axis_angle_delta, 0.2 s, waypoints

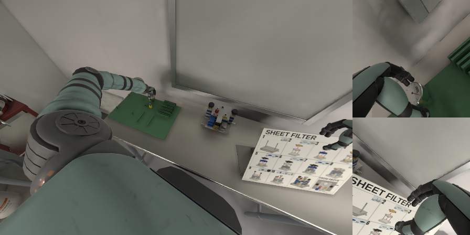R 444 -268 336, 0 -1 -100, 100 1 0, 43, tips 12 12 104, 18 67 105, 3 67 106. L 501 538 58, 0 0 -100, -97 -25 0, 56, tips 12 -5 104, 18 -73 105, 4 -73 105. Base. Head 33 54. Camera 56 40 674, 50 32 -81, 54 -84 0

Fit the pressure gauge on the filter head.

right position: 0.0 0.0 0.0; gripper: 4.3; thumb: 0.0 0.0 0.0; middle: 0.0 0.1 0.0
left position: 0.0 0.0 0.0; gripper: 4.5; thumb: 0.0 -0.6 0.0; index: 0.0 0.5 0.0; middle: 0.0 0.5 0.0
base: 0.0 0.0 0.0
head: -0.1 0.0
